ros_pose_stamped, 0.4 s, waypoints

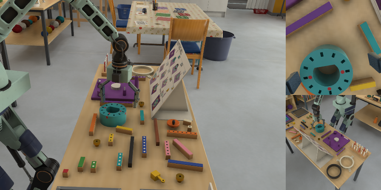R 512 167 75, -1 -1 -100, 100 -8 0, 138. Base. Camera 770 -889 686, -13 88 -46, 99 17 4
pose: {position: {x: 0.5121, y: 0.1670, z: 0.0748}, orientation: {x: 0.736, y: 0.678, z: -0.004, w: 0.001}}
gripper: {position: 0.1380}
base: {forward: 0.0000, left: 0.0000, turn_left: 0.000}

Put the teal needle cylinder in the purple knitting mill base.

pose: {position: {x: 0.4884, y: 0.1481, z: 0.0773}, orientation: {x: 0.814, y: 0.581, z: -0.003, w: 0.002}}
